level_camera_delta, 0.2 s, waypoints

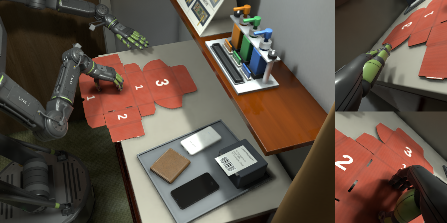R -234 963 1055, 3 100 2, 96 -4 29, 60, tips 15 9 124, 21 84 126, 4 84 125, -12 85 122, -27 87 109. L -168 987 1341, 31 93 -20, -79 37 49, 28, tips 56 -104 75, 26 -141 100, 4 -153 102, -18 -145 97, -40 -121 88. Base. Camera 1781, 1 72 69, 100 -1 0

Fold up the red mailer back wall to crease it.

R498505498503500487501t500500500i500500500m500501500r500500500 L502514495500501500500t500500500i500499499m500500500r501501501l499498498 B500500500
